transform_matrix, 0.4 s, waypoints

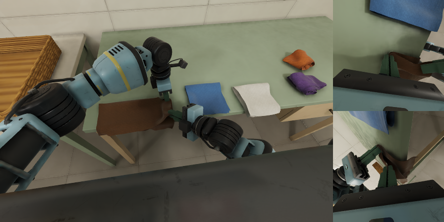R 446 -66 839, 69 57 -44, -55 3 -83, 2. L 540 -60 817, -11 -13 -99, -99 -1 12, 2. Base. Head -8 58. Camera 188 -10 1280, 52 -7 -85, -14 -99 0
right matrix: 0.468 -0.551 0.691 0.446 -0.818 0.025 0.575 -0.066 -0.334 -0.834 -0.439 0.839; gripper: 0.002
left matrix: 0.026 -0.993 -0.113 0.540 -0.992 -0.012 -0.127 -0.060 0.124 0.115 -0.986 0.817; gripper: 0.002
base: 0.000 0.000 0.000
head: -0.140 1.014

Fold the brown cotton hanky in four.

right matrix: 0.469 -0.550 0.691 0.459 -0.817 0.025 0.575 -0.066 -0.334 -0.835 -0.438 0.840; gripper: 0.000
left matrix: 0.028 -0.994 -0.110 0.554 -0.992 -0.014 -0.128 -0.060 0.126 0.112 -0.986 0.817; gripper: 0.000
head: -0.139 1.012
